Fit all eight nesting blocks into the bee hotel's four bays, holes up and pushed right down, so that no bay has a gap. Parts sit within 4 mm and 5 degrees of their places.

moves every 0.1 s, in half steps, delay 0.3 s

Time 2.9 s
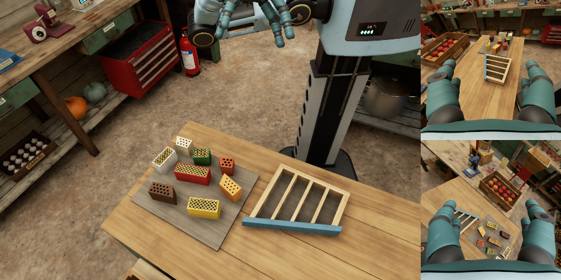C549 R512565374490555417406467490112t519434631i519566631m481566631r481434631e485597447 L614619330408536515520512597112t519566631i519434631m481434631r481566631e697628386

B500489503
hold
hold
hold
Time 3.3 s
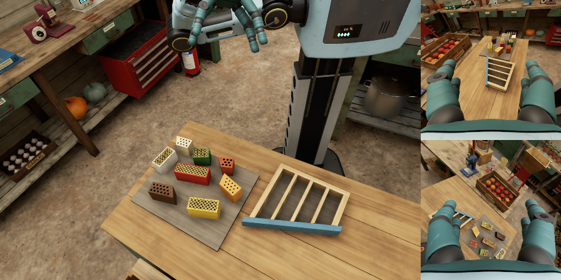C549 R501566372492555417407467487112t519434631i519566631m481566631r481434631e470596444 L604619331408536512518512598112t519566631i519434631m481434631r481566631e684628390

hold
hold
hold
hold
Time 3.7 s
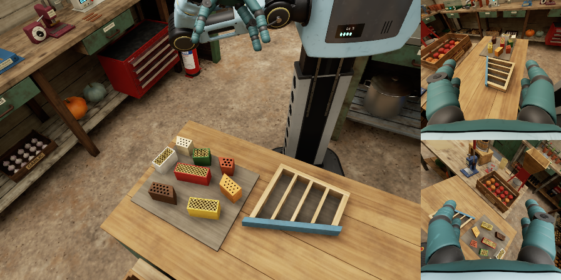C549 R502565372492555417407466487112t519434631i519566631m481566631r481434631e469596444 L606619331407536512518512598112t519566631i519434631m481434631r481566631e684628390

hold
R497510497502506495500t500508500i500492500m500492500r500508500 L514500497500498500500
R483526489503516486500t500512500i500488500m500488500r500512500 L525500493500494500500
R466550479508528476500t500511500 L544500485500488500500
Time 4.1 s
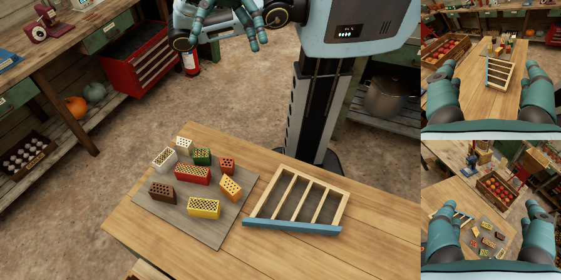C549 R501565372492555417407467487112t519434631i519566631m481566631r481434631e469597444 L605619331407536512518512598112t519566631i519434631m481434631r481566631e684628390

R457570472512540465500t500511499i500489499m500489499r500511499 L560498479500484500500
R449586468515548460500t500511500i500489500m500489500r500511500 L572498475500482500500
R445596469514554458500t500511500i500489500m500489500r500511500 L572498477500480500500
R444604477515556460500t500505500i500489500m500489500r500511500 L559500482500484500500
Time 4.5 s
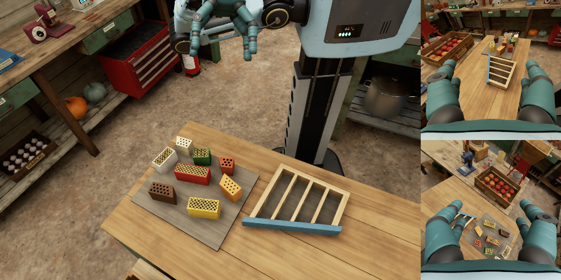C549 R497571369489558420403477497093t519446631i519555631m481555631r481445631e470599445 L610619329407536508513512598112t519566631i519434631m481434631r481566631e686628391

R444608483516556464500t500509500i500486500m500486500r500514500 L545500489500488500500
R448612492516556468500t500504500i500497500m500497500r500503500 L526500494
R451614500515558471500t500510499i500487499m500487499r500513499e511518528
R456616508513558473500t500501500i500501500m500501500r500499500 L503498501
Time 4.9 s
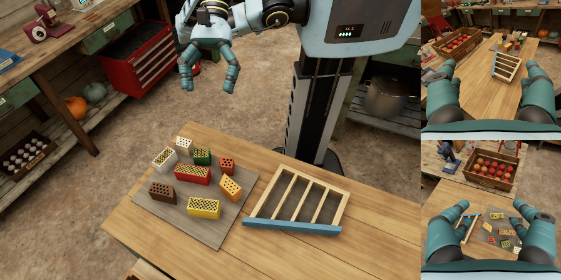C549 R487589363481570431404500527070t519457631i519543631m481543631r481457631e472605448 L622619325407536498502512599112t519566631i519434631m481434631r481566631e691627395

R459616516513556478500t500499500
R464616523514556482500i500505500m500505500r500495500
R467614530514554486500
R471614537513554489500
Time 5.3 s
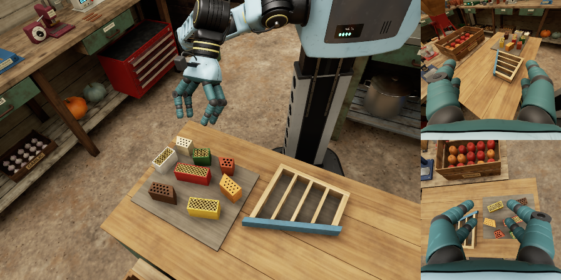C549 R479607363474578444417512555054t519464631i519534631m481534631r481466631e474609452 L624619324407536496501512599112t519566631i519434631m481434631r481566631e692627396

R474612544513552489500
R479610551512552491500
R481608557511550496500
R484606564511548500500
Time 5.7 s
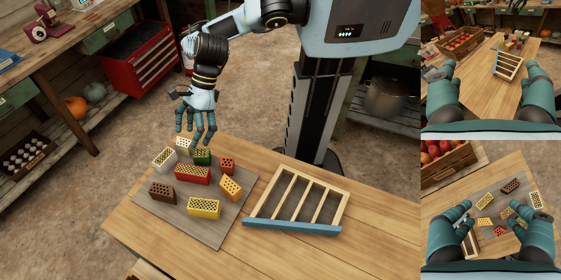C549 R472631368465586463445513583062t519461631i519539631m481539631r481461631e476613457 L624619324407536496501512599112t519566631i519434631m481434631r481566631e692627396

R488602569511548500500
R492598574511546502500
R497596576510544505500
R497594572511540506500
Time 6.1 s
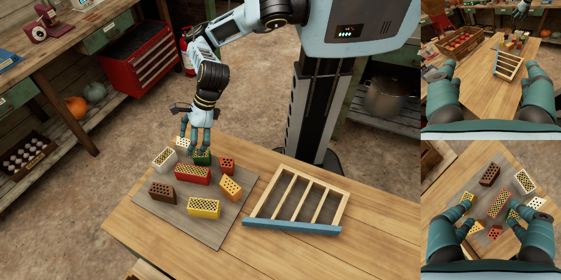C549 R468651379459589481474508596062t519461631i519539631m481539631r481461631e480616463 L624619324407536496501512599112t519566631i519434631m481434631r481566631e692627396

R500590562508534505500
R501574542506522504500
R501554525
R500532511
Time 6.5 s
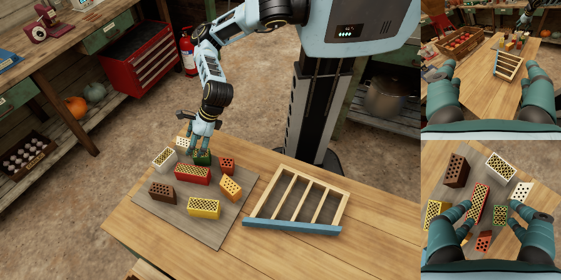C549 R467666390454589496497503600062t519461631i519539631m481539631r481461631e485619469 L624619324407536496501512599112t519566631i519434631m481434631r481566631e692627396

hold
R501504502
hold
hold
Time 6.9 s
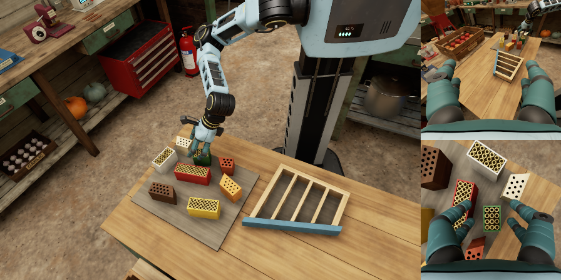C549 R466677396452588503507500600062t519461631i519539631m481539631r481461631e487621470 L624619324407536496501512599112t519566631i519434631m481434631r481566631e692627396

hold
hold
hold
R501496504 L501498504
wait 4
